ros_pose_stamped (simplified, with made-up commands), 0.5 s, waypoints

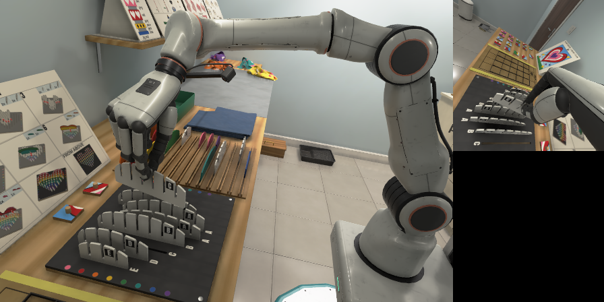R 651 200 986, 1 5 -100, 26 96 5, 0, tips 21 56 176, 23 76 178, 9 64 89, -15 61 80, -31 60 72. Base. Camera 407 641 1302, 17 -87 -46, -96 -25 12
pose: {position: {x: 0.6511, y: 0.2002, z: 0.9861}, orientation: {x: 0.132, y: 0.991, z: 0.027, w: 0.004}}
gripper: {position: 0.0000}
thumb: {thumb_x: 0.0212, thumb_y: 0.0563, thumb_z: 0.1758}
index: {index_x: 0.0232, index_y: 0.0758, index_z: 0.1784}
middle: {middle_x: 0.0091, middle_y: 0.0644, middle_z: 0.0890}
ring: {ring_x: -0.0148, ring_y: 0.0610, ring_z: 0.0797}
little: {little_x: -0.0313, little_y: 0.0599, little_z: 0.0725}
base: {forward: 0.0000, left: 0.0000, turn_left: 0.000}

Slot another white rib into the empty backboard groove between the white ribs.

pose: {position: {x: 0.6694, y: 0.2642, z: 0.9371}, orientation: {x: 0.011, y: 0.999, z: 0.032, w: -0.001}}
thumb: {thumb_x: 0.0229, thumb_y: 0.0695, thumb_z: 0.1716}
index: {index_x: 0.0254, index_y: 0.0616, index_z: 0.1730}
middle: {middle_x: 0.0091, middle_y: 0.0636, middle_z: 0.0891}
ring: {ring_x: -0.0147, ring_y: 0.0607, ring_z: 0.0798}
little: {little_x: -0.0307, little_y: 0.0598, little_z: 0.0724}
base: {forward: 0.0000, left: 0.0001, turn_left: 0.000}
